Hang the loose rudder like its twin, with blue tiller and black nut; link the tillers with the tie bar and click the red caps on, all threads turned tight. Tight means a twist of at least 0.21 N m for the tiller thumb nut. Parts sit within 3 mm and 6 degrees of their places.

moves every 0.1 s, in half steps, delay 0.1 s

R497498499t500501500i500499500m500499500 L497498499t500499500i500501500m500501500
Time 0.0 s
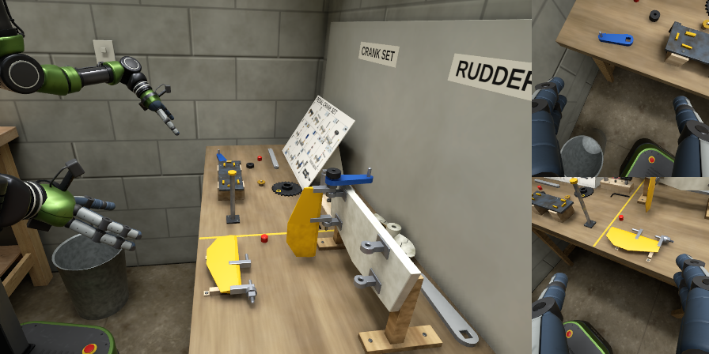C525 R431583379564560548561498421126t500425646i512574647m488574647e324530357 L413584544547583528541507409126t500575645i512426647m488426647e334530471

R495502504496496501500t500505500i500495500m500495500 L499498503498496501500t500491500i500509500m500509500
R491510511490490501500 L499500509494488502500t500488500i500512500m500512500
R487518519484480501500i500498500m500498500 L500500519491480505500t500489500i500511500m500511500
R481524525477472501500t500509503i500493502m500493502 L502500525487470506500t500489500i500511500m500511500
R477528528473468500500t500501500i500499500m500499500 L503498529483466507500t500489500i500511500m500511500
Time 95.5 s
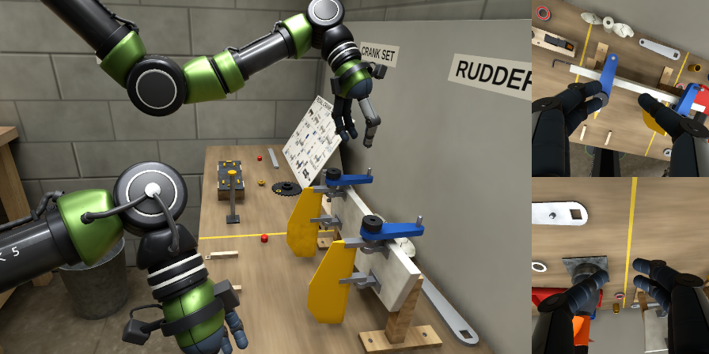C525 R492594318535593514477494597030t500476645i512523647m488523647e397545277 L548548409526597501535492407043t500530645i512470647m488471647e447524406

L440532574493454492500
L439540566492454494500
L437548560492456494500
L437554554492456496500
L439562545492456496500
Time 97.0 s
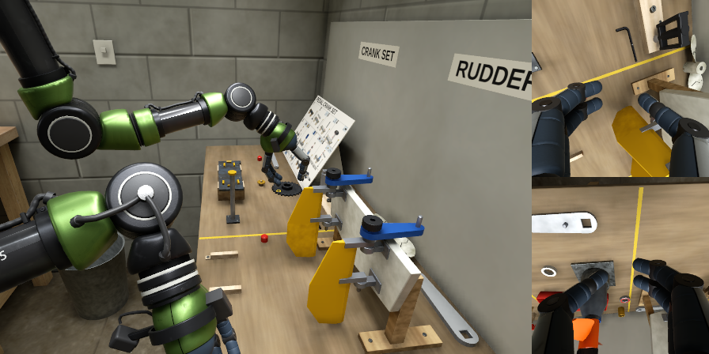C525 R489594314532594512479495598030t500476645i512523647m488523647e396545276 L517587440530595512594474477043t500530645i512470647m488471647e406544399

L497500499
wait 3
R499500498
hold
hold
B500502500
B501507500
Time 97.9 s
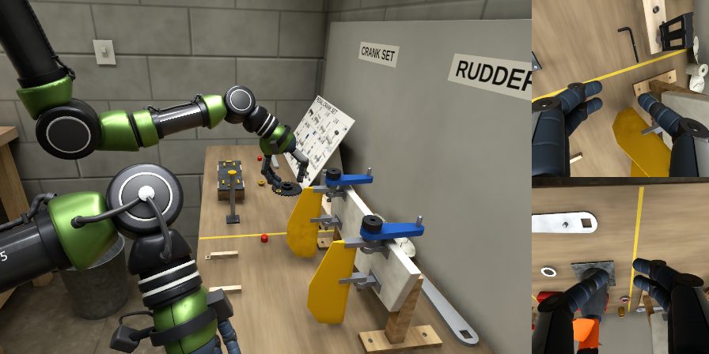C525 R489594314532594512479495598030t500476645i512523647m488523647e396545276 L516588440530595512594474477043t500530645i512470647m488471647e406544399

B502516500
B504525500
B505534500
B506541500
B506548500
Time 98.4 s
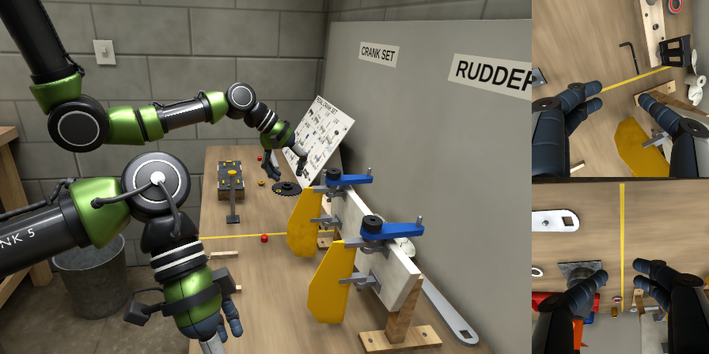C525 R490594325532594512479494598030t500476645i512523647m488523647e397545286 L517588451530595512594474477043t500530645i512470647m488471647e406544409

B508553500
B508558499
B509562499
R498500501 B509566500
B510568500
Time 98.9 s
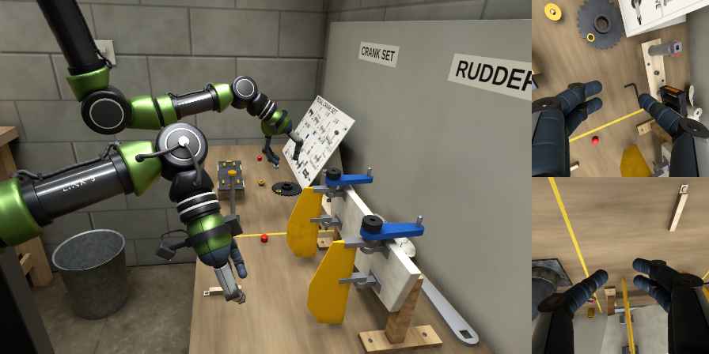C525 R490594355532594512479495598030t500476645i512523647m488523647e396545314 L517588481530595512594474477043t500530645i512470647m488471647e406544437

B510569500
B510568499
B509567500
B509564500
B509561500
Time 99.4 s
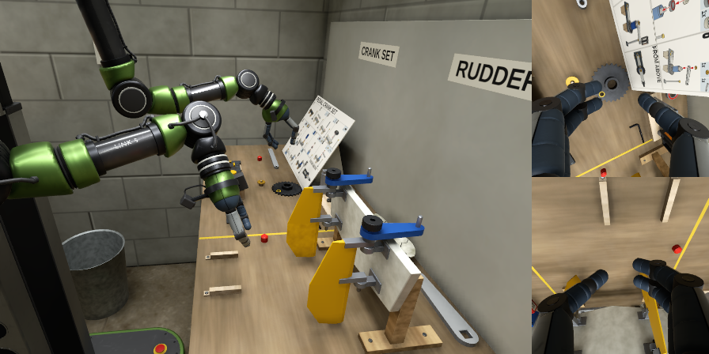C525 R490594388532594512480495598030t500476645i512523647m488523647e397545350 L517588514530595512594474477043t500530645i512470647m488471647e407544473

B508556499
B507551500
B506544500
B505537500
B504529500
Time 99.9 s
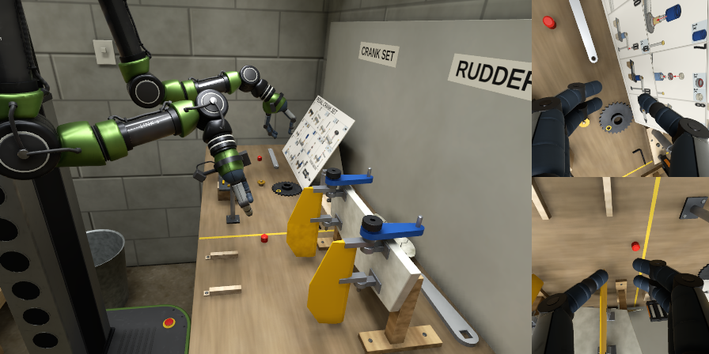C525 R490594416532594511480495598030t500476645i512523647m488523647e397545378 L518588542530595512594474477043t500530645i512470647m488471647e407544501

B503520500
B502511500
hold
hold
hold
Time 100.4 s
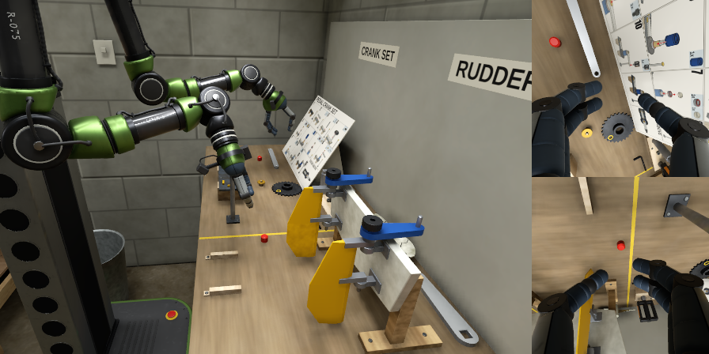C525 R490594425532594512480495598030t500476645i512523647m488523647e397545388 L518588551530595512594474477043t500530645i512470647m488471647e407544511

hold
hold
L492518519499494498500t500498500i500502500m500503500
L482536537499486498500t500496500i500505500m500505500
L472560557497476497500t500496500
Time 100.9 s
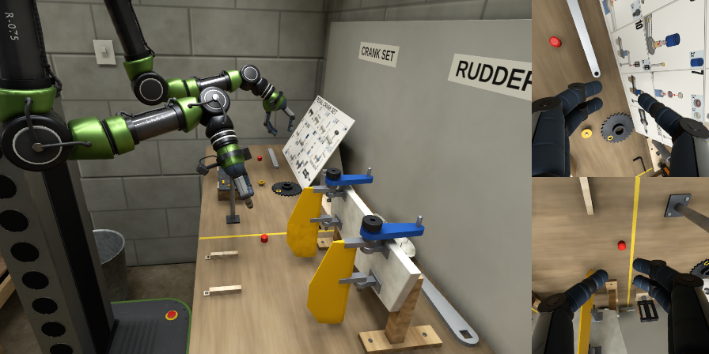C525 R490594425532594512480495598030t500476645i512523647m488523647e397545388 L517589553530595512594473478042t500530645i512471647m488472647e407544511

L464574570497470497500m500503499
L460582580497466497500t500488497i500509498m500510498
L459582582497466497500t500496499i500503499m500504499
L464570572497470497500t500490497i500508498m500508498
L470556558497476499500t500505502i500497501m500495501
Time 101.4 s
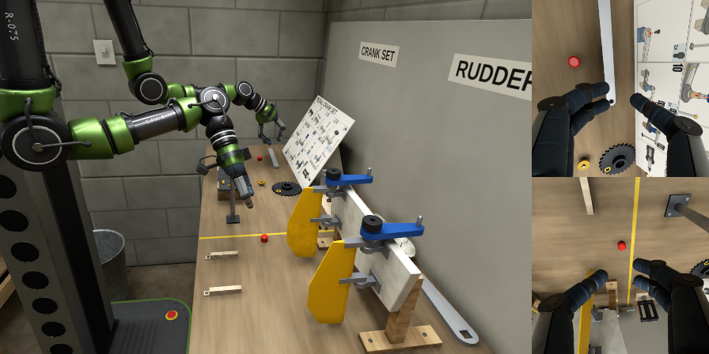C525 R490594425532594512480495598030t500476645i512523647m488523647e397545388 L510605568529594516596471501024t500521644i512479645m488480646e406544512

L481534533m500495501
L490514516
L495502504500498500500
hold
hold
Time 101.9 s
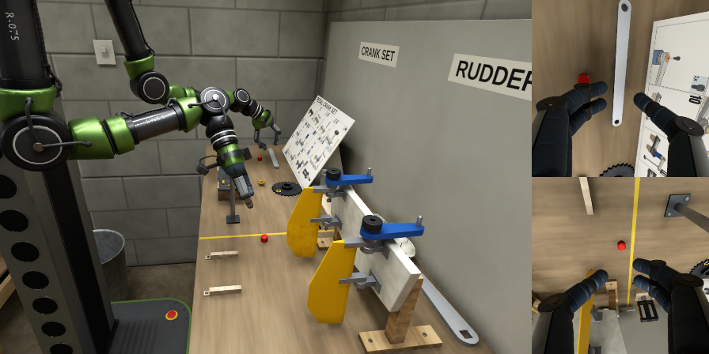C525 R490594425532594512480495598030t500476645i512523647m488523647e397545388 L507611574528595517595471509032t500525646i512476646m488476646e406544514

hold
hold
L499496498
hold
hold
L499498498
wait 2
L504506501496500508500
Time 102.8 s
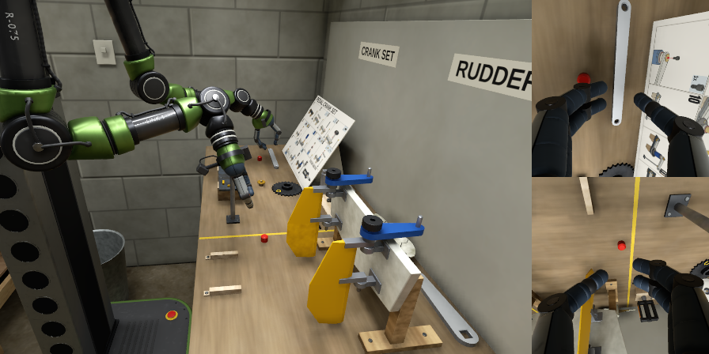C525 R490594425532594512480495598030t500476645i512523647m488523647e397545388 L507611574528595517595471509032t500525646i512476646m488476646e406544514

L509516503490500516500
L517528507485500526500
L520538510481500531500
L523540512481500533500
L520538510483500531500
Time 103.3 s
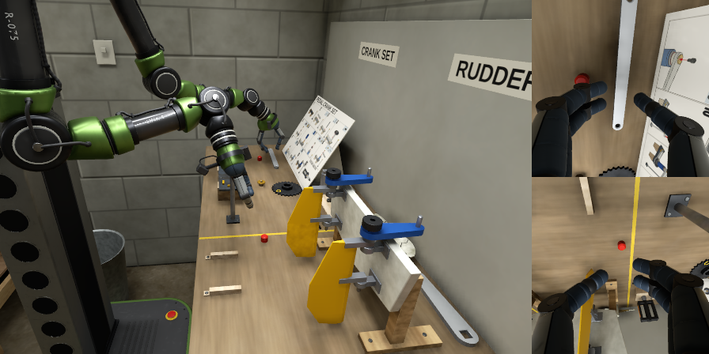C525 R490594425532594512480495598030t500476645i512523647m488523647e397545388 L509616575516598510598483511032t500525646i512476646m488476646e415541520

L513536506488500523500
L507536502492500513500
L502536499
L500532500499500503500
L497522499
